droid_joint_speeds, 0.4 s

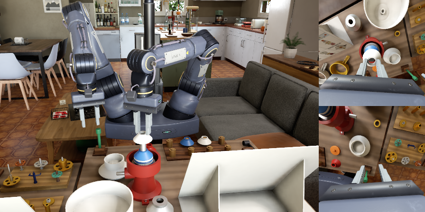R joints 0 5 0 115 -23 62 -4, 362 -261 203, 0 0 -100, 27 -96 0, 40. L joints -22 55 29 58 -38 87 22, 516 -74 237, 0 0 -100, -48 -88 1, 26. Torso joints 468. Base. Camera 1280 -121 614, -93 12 -36, 13 99 0

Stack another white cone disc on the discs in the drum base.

[0.00, 0.00, 0.00, 0.00, 0.00, 0.00, 0.00, 0.63, 0.04, 0.04, -0.03, 0.13, -0.02, -0.17, 0.03, 0.78, 0.000, 0.000, 0.000, 0.000]
